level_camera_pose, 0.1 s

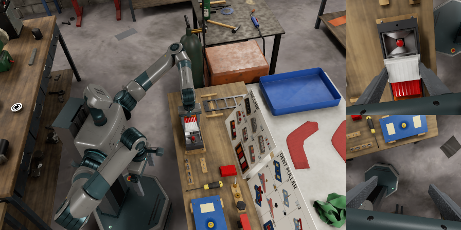R -227 1094 641, 0 100 0, -27 0 -96, 128. L -45 1442 1185, 0 100 0, -99 0 -12, 75. Base. Camera 1541, -8 75 66, 99 11 0
R443774410500600500473500404128 L489860546500600500401500488075 B500500500

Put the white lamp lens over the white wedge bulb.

L489864546500600500401500488065
